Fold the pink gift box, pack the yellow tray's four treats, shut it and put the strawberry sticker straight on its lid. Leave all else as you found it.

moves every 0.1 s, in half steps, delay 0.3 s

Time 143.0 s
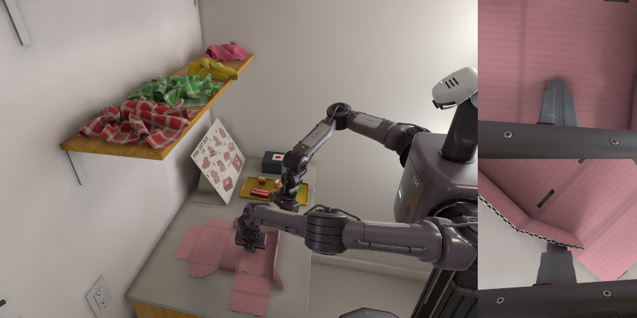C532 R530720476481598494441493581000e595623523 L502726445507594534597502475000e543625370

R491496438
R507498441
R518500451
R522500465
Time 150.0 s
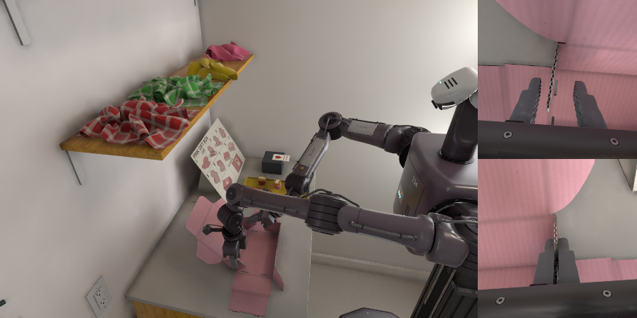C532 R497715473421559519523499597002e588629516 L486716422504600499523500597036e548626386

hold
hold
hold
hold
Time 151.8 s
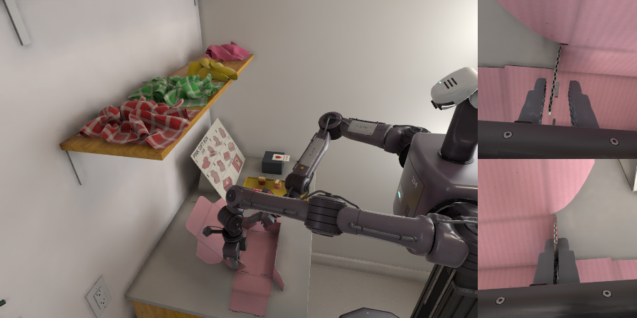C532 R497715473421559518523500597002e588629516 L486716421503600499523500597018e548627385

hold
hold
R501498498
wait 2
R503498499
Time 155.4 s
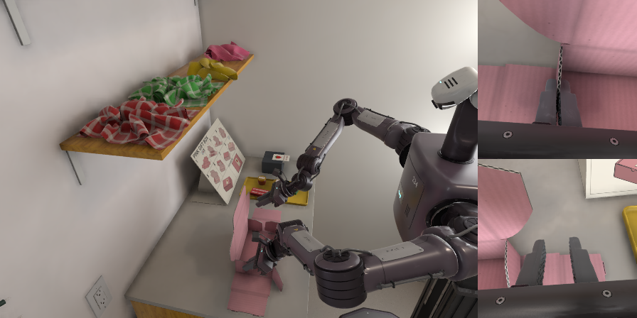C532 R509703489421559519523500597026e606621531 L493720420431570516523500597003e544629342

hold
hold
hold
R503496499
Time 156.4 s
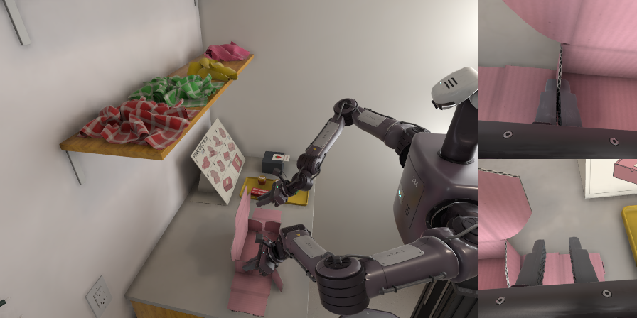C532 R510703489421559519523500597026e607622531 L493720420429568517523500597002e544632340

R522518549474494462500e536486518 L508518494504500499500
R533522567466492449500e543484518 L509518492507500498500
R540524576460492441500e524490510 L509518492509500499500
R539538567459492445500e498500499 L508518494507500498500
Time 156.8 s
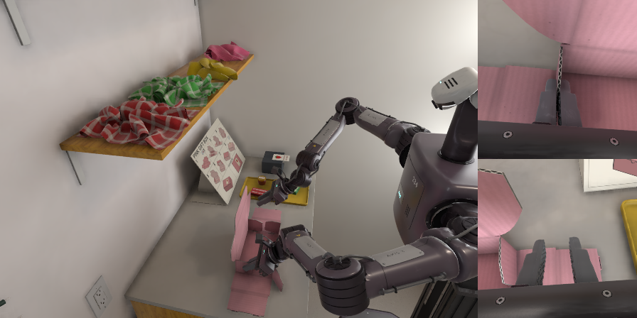C532 R511704493427567513521504598022e609621532 L493720420429568518523498597002e544631340

R532556550460492453500e470512488 L508518494507500498500
R520568528469494471500
R506564502482498492500
R499544479485500501500
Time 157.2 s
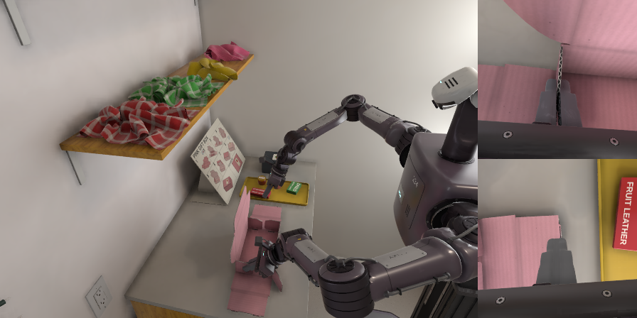C532 R519712508460591486521524595000e615619535 L493720419430568521522493597002e545631337

R493514464484500505500
R493488464485500506500 L509518497497500501500
R495472469486500504500 L509518497495500503500
R493460470 L509518497493500502500
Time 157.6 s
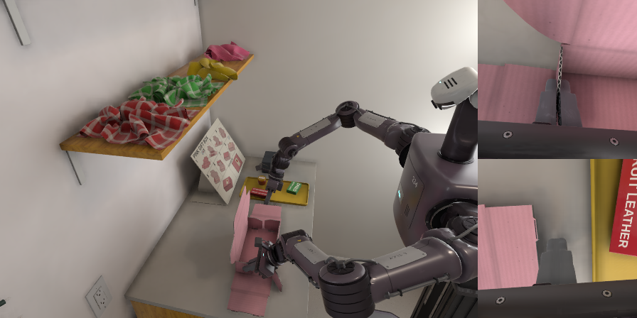C532 R520724508467590471521537590000e610625533 L493720419430568522522492597002e545631336

R493454464 L509518499491502503500
R490450459e492480498 L509518499493502502500
R491448455e492476498
R489450444504500499500e482476490 L509520497
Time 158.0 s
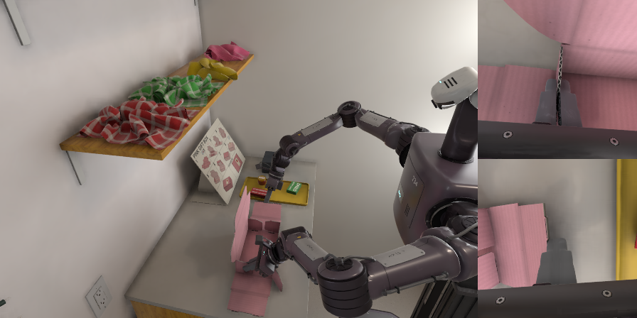C532 R518718503465586464521545587000e612626534 L493720419429568518522497597002e545631338

R484458432509500499500e466476481
R482464427516498497500 L508520496497502501500
R482470427520498496500
R482484427521500494500
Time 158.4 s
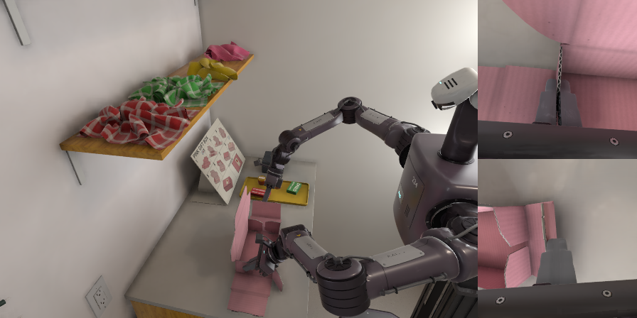C532 R516707492465587466521543588000e611621533 L493720420429568517522499598002e544632339

R483496429518500495500
R490500453511500497500 L508520494
R497500482
hold
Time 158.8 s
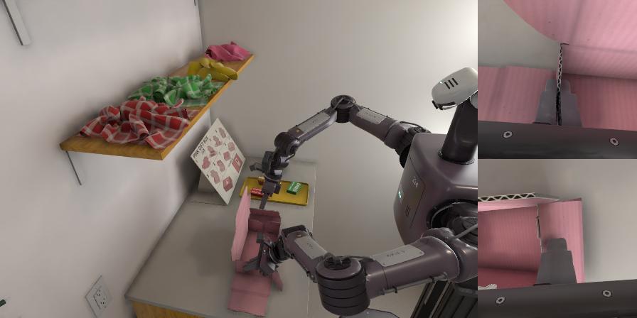C532 R512702476468592479521529593000e599616525 L493720420428567517522500597002e544632340

hold
R501502498500500500540
R500500494503500499540
R499500491504500499540
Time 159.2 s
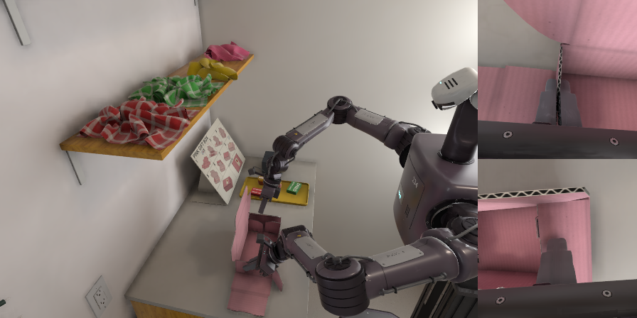C532 R511702473469593482522525594000e595615521 L493720420428567517522500597002e544632340

R495504488506500502540
R494510485509502505540
R490516484514502509533e478498478
R487522483516502509500e473498472
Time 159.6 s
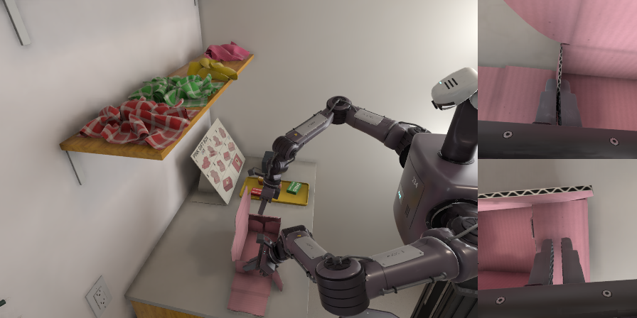C532 R511703472469594484522523595016e593614520 L493720420428567517522500597002e544632340

R484526484519504513500
R483534486522504516500
R481536487525502519500e467528466
R482544490524500516500e467538466
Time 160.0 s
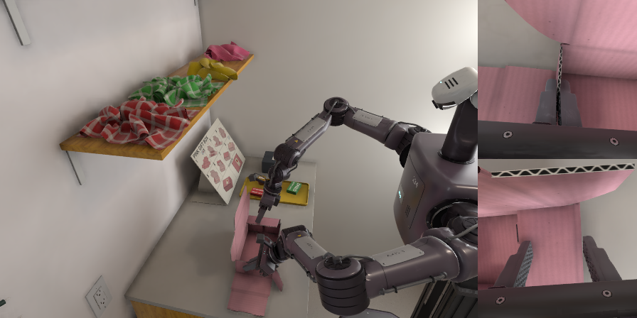C532 R509707468463593494522515596056e589614516 L493720420428567517522500597002e544632340

R484558493514500515500e479546481
R481570500506500515500e492556498
R484578510499500510500e506564513
R491508503496500494500e500496500 L491506503501500498500
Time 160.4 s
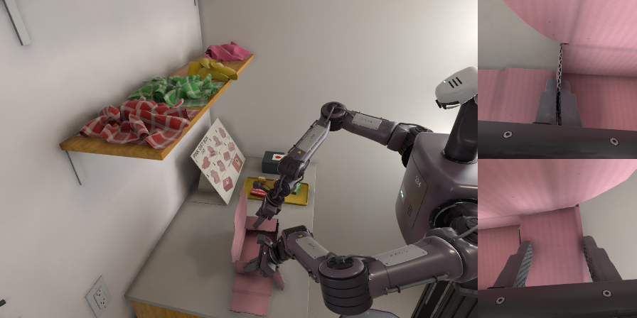C532 R506709467449585513523499597057e584617510 L494720419427567516521500598002e544632340

Re496478492
hold
L503506497
R510510501
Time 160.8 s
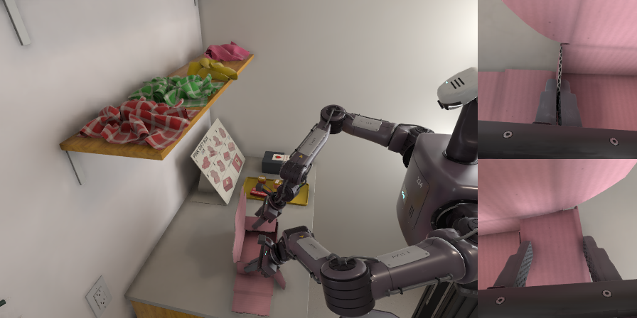C532 R504709467446582517523495597056e583619509 L493720418427567516521500598002e544632340

hold
hold
hold
hold
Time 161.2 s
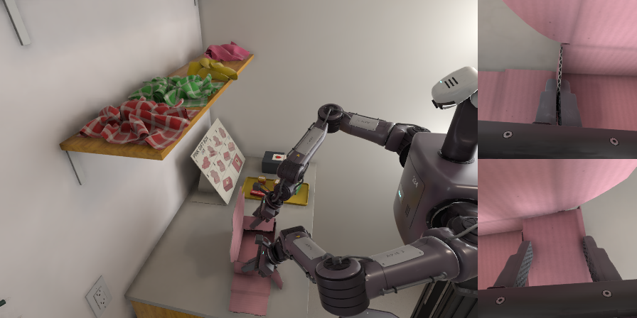C532 R503709467446582516523497597056e583618509 L492720419427567516521500598002e544632340

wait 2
R511504510482492496500
R515496518464486495500
R516496522454488491500
R513500517451492488500
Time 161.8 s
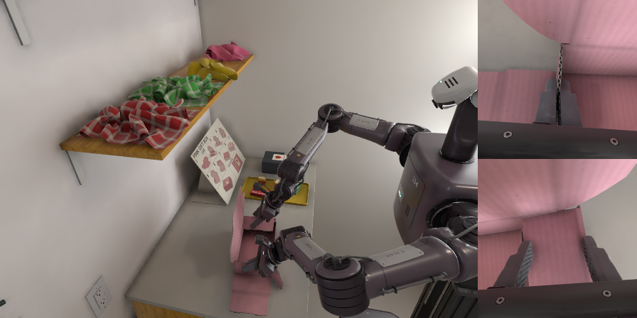C532 R503709467446582515523497597056e583618509 L492720419427567516521500598002e544632340

R508506509452492485500 L505506497499500497500
R508514501455490483500
R508518490464490482500
R506522481474490483500e483516486
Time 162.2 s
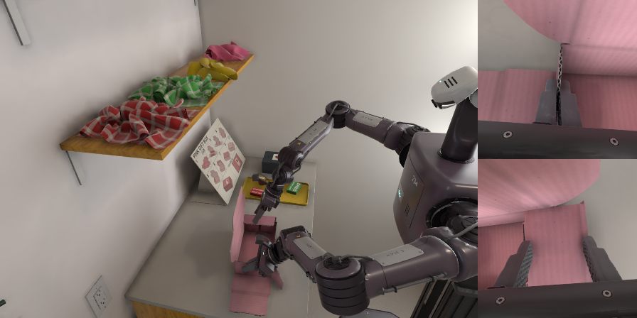C532 R506708471451586485516526595056e596621523 L492720419427567516521500598002e544632340

R502522469485492487500
R500524462494494492500
R498526460501496496500
R499534464511500497500
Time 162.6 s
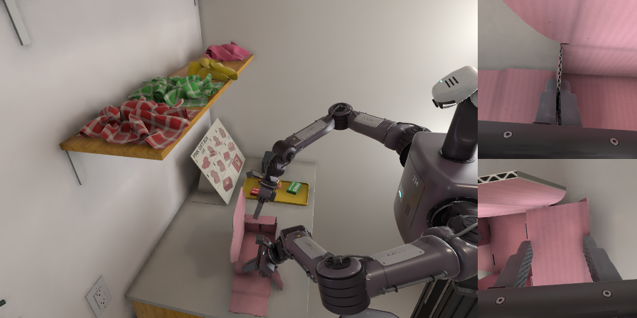C532 R506708473463584460515548587056e598624526 L492720418427567515520500598002e544632340

R498540466520500498500
R497546472527500500500
R493552477532502504500
R490556478531502508500e458506455
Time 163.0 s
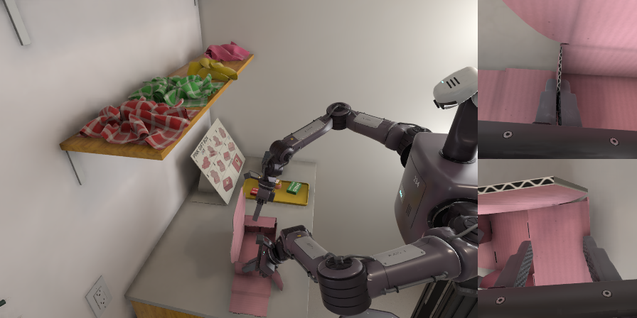C532 R506707469466587465516542589056e594622522 L493720418427567515520500598002e544632340

R490552480515500505500e474510470
R492552485500498500500e487522487
Re493530496
hold
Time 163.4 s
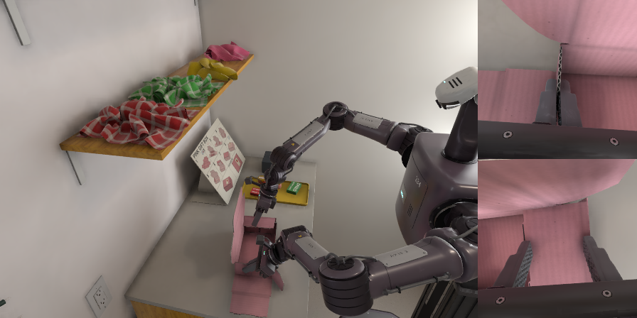C532 R505709467462592492517516597057e586617513 L493720418427567514519500598002e544632340

R495548488496498499529
R500528494509498492500
R506508500521496486500
R508500502516496489500
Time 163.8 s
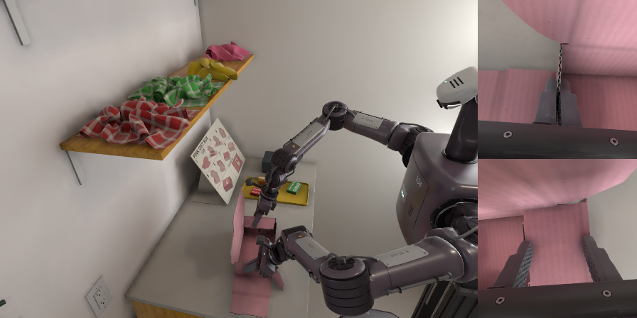C532 R505709467461592495517513598057e586617512 L493720418427567514519500598002e544633340

R509498505506500494500
R511496504501500498500
R510496503499498497500
R507498504499500496500
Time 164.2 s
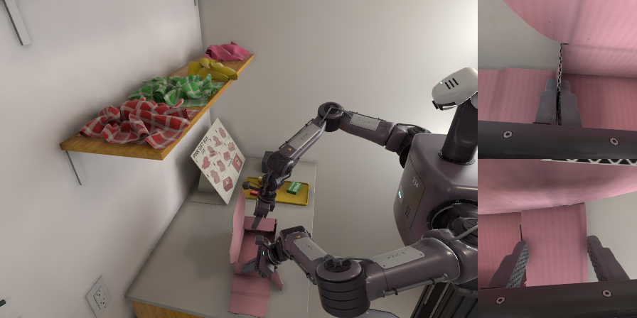C532 R505709467469595505516500599073e582615506 L492720418427567515520500598002e544632340

R504500506499500496500
R503502503499500496500
R504504501497500497500
R504508499486500498500
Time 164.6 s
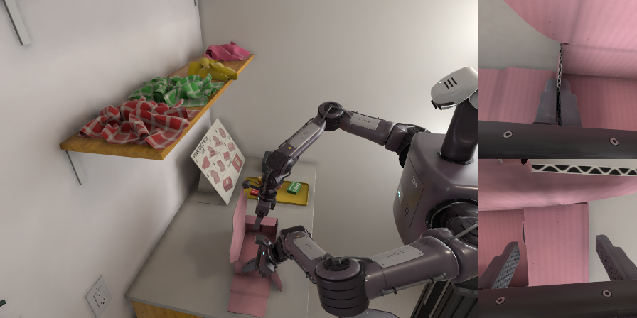C532 R507709468471596504516500599086e582614506 L492720418427567515521500598002e544632340

R504510499475500500500
R503512499470500503500e526520538
R503510497469500505500
R502508494468500507500
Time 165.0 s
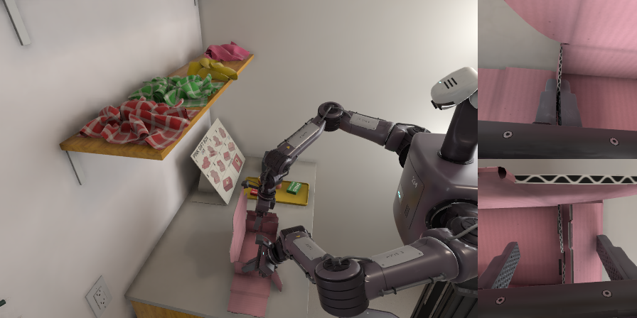C532 R507710469474597500516504599086e583615508 L492720418427567516521500598002e544632340

R501508492473500506500
R501508492482500503500
hold
L504506501
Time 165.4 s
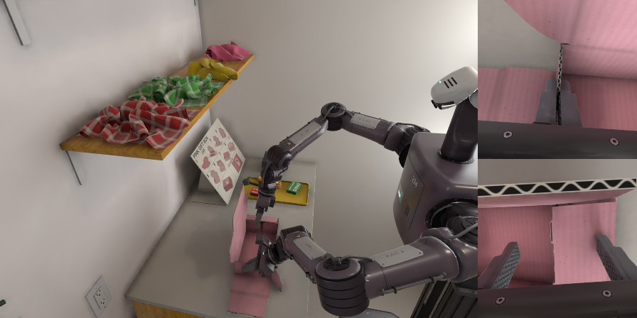C532 R507711469472594481516524596086e589620517 L492720419427567515521500598002e544632340

hold
R501502490496500501469
R506476496496502501500
R510444508494506500500
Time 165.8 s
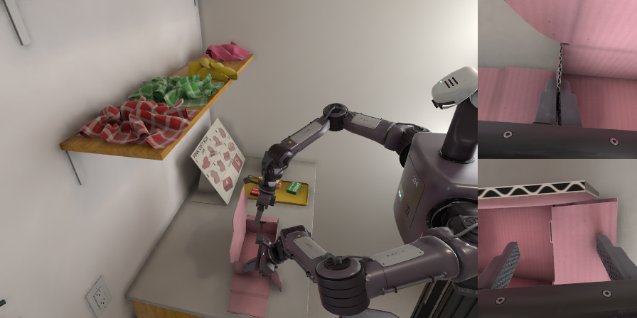C532 R507711469470592473516533593087e591621519 L492720418427567515520500598002e544632340

R515426532489506503500e543476535
R519432552479504506500e559486544
R519462569470502507500e567508547
R518494580464502507500e564528542
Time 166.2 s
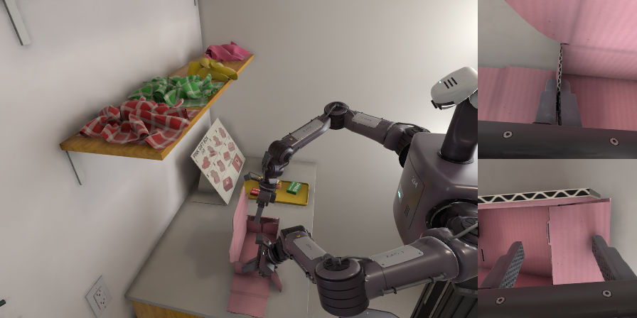C532 R508706470470591472518535592069e594620521 L492720418427567515521500598002e544632340

R518528573464500507500
R515552557466500508500
R510566535475500507500
R505564512484500503500
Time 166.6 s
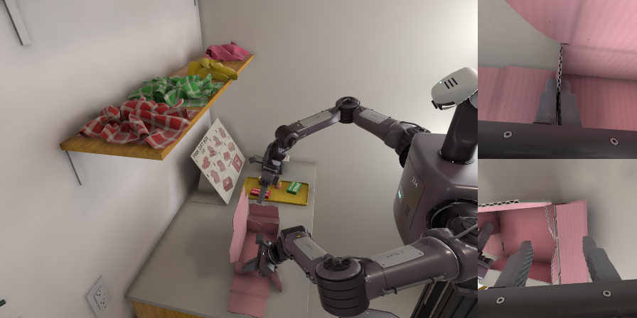C532 R512697484465582454518554582056e609620532 L492720419427567515521500598002e544632340

R503540499493500502500
hold
hold
hold
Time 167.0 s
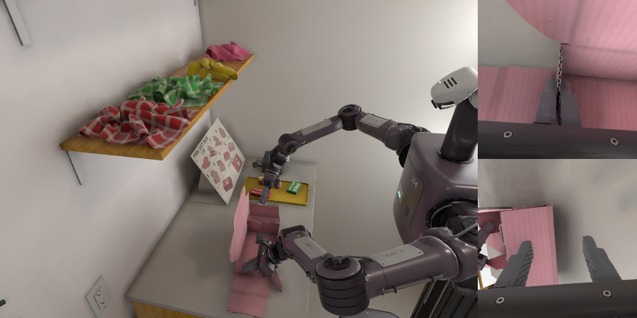C532 R514710493462569439515570570056e613630534 L493720419427567515521500598002e544632340

hold
hold
R504504474500504500500
R505510451500506500500
R500510443e485504493
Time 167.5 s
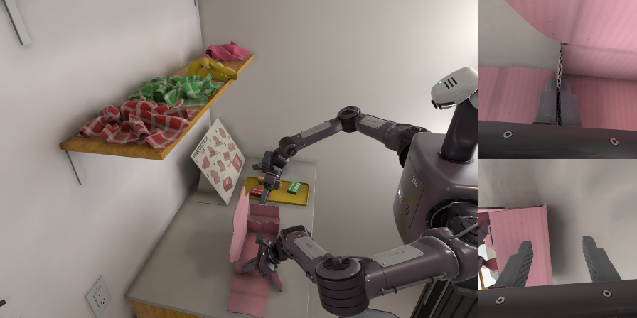C532 R514712493462569438515571569056e613631534 L493720419427567516521500598002e544632340

R490504440
R486494439503500499500
R488488441507500498500
R488482446511500497500
